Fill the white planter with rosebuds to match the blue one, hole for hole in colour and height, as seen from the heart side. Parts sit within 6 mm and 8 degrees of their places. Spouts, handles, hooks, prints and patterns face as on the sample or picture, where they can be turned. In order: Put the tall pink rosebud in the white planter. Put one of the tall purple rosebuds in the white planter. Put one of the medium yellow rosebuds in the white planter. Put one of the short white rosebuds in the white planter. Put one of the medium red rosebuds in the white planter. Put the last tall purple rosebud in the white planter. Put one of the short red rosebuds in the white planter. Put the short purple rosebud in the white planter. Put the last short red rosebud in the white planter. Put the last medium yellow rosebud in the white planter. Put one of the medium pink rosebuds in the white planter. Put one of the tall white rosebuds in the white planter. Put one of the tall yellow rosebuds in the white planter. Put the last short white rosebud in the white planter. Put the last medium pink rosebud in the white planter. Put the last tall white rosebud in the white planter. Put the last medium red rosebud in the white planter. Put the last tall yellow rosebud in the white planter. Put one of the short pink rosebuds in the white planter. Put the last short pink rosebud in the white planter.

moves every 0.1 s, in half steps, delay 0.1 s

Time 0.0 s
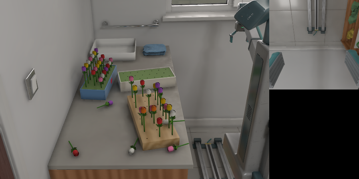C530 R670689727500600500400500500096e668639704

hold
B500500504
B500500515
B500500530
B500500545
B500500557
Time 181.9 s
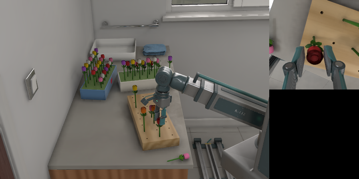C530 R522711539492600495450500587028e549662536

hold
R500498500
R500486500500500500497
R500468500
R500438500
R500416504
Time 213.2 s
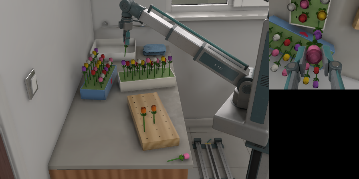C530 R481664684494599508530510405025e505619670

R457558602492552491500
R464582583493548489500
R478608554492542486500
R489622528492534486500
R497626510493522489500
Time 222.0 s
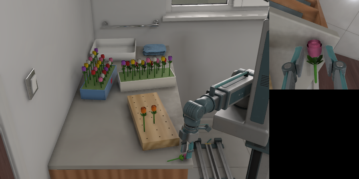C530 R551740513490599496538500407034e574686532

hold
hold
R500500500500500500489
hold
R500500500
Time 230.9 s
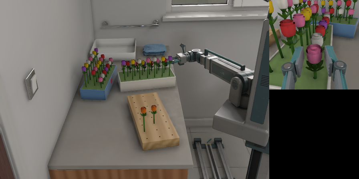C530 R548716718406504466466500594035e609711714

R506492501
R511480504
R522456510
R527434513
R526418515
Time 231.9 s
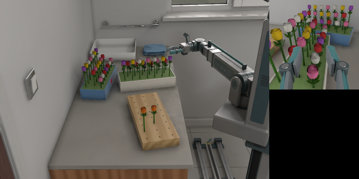C530 R554698722406504466466500594045e614696717

R501512503500500500538
hold
hold
hold
hold
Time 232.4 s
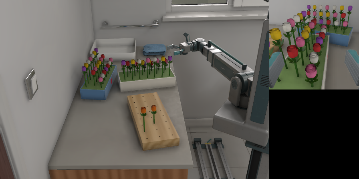C530 R554699722406504466466500594096e614697718

hold
hold
hold
hold
hold
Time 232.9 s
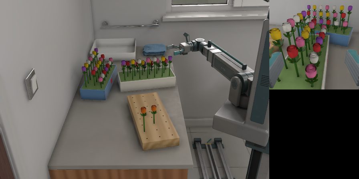C530 R554699722406504466466500594096e614697718

hold
hold
hold
hold
hold
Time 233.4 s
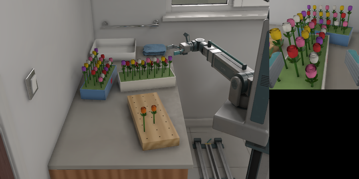C530 R554699722406504466466500594096e614697718

done
